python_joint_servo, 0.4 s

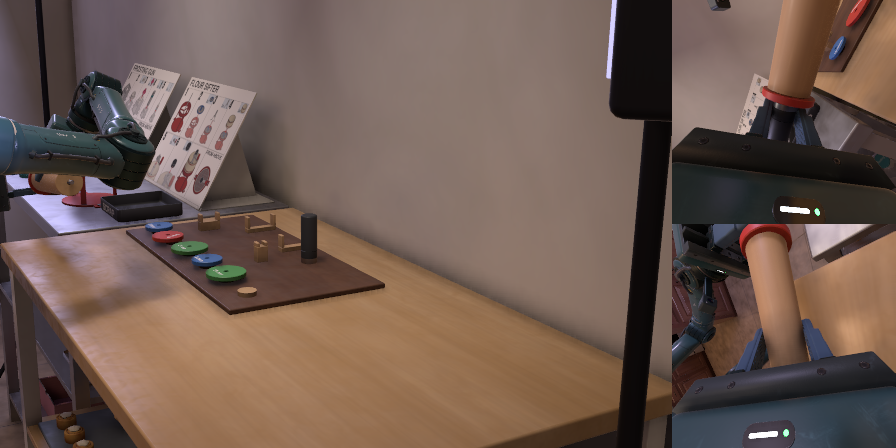R joints 75 16 -63 72 -86 87 7, 518 21 136, -13 51 -85, 69 -57 -45, 49. L joints 19 21 -13 92 -83 35 -148, 595 125 114, 69 -72 7, -7 -15 -99, 30. Torso joints 390. Base. Camera -820 -1267 508, 86 44 -25, 45 -89 0
right.servo_j([1.303, 0.272, -1.093, 1.263, -1.508, 1.520, 0.121])
right.gripper.move(0.049)
left.servo_j([0.330, 0.359, -0.223, 1.608, -1.447, 0.603, -2.585])
left.gripper.move(0.030)
torso.move(0.390)
base.move(0.000, 0.000, 0.000)

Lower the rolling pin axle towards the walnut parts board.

right.servo_j([1.299, 0.281, -1.092, 1.280, -1.511, 1.511, 0.124])
right.gripper.move(0.062)
left.servo_j([0.329, 0.357, -0.222, 1.610, -1.445, 0.600, -2.578])
left.gripper.move(0.018)
